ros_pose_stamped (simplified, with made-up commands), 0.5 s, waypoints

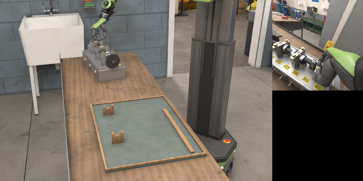R 424 -502 1003, 14 31 -94, 91 -42 0, 2, tips 15 36 106, 19 61 109, 6 45 63, -11 43 56. Base. Camera 1840 762 1562, -74 -52 -43, -57 82 -1
pose: {position: {x: 0.4241, y: -0.5023, z: 1.0029}, orientation: {x: -0.830, y: -0.530, z: -0.146, w: 0.095}}
gripper: {position: 0.0017}
thumb: {thumb_x: 0.0148, thumb_y: 0.0360, thumb_z: 0.1064}
index: {index_x: 0.0189, index_y: 0.0606, index_z: 0.1086}
middle: {middle_x: 0.0063, middle_y: 0.0446, middle_z: 0.0630}
ring: {ring_x: -0.0105, ring_y: 0.0429, ring_z: 0.0557}
base: {forward: 0.0000, left: 0.0000, turn_left: 0.000}

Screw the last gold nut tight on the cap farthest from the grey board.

pose: {position: {x: 0.4223, y: -0.5062, z: 1.0007}, orientation: {x: -0.833, y: -0.525, z: -0.147, w: 0.094}}
gripper: {position: 0.0050}
thumb: {thumb_x: 0.0158, thumb_y: 0.0326, thumb_z: 0.1069}
index: {index_x: 0.0191, index_y: 0.0631, index_z: 0.1086}
middle: {middle_x: 0.0063, middle_y: 0.0446, middle_z: 0.0629}
ring: {ring_x: -0.0105, ring_y: 0.0425, ring_z: 0.0559}
base: {forward: -0.0001, left: 0.0000, turn_left: -0.001}
